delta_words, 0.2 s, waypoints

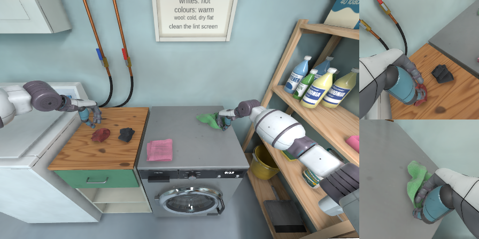R 287 643 686, -1 100 -1, -47 0 88, 14, tips 22 41 153, 30 76 154, 6 75 154. L -430 470 532, 0 100 0, -17 1 -99, 14, tips 21 -41 153, 29 -76 155, 6 -76 155. Base. Head 0 40. Camera 1517, 0 64 76, 100 0 0

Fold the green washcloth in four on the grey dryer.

R right 1 down 1 near 3 ccw 1 close 7t500504500i500496500m500495500 L right 0 close 1t500500500i500500500m500499500 B500500500
